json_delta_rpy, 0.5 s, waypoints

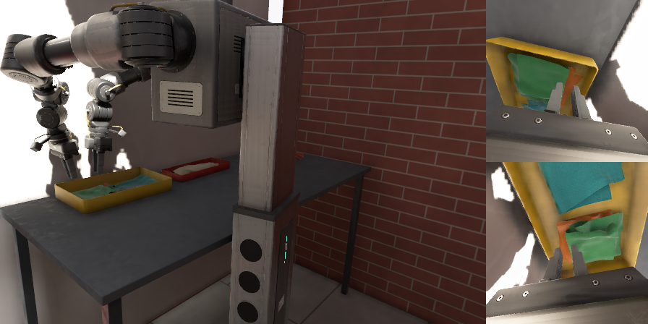R 568 -35 92, 0 10 -99, -97 25 2, 19. L 591 56 91, -7 -19 -98, 97 -25 -2, 19. Base. Camera -419 820 448, 41 -88 -25, -90 -43 4

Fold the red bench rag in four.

{"right": {"position": {"x": -42.6, "y": -2.8, "z": 44.3}, "rotation": {"roll": -1.2, "pitch": -0.6, "yaw": 0.0}, "grip": 0.20}, "left": {"position": {"x": -38.2, "y": 16.8, "z": 44.2}, "rotation": {"roll": 2.0, "pitch": -1.7, "yaw": 0.0}, "grip": 0.20}}
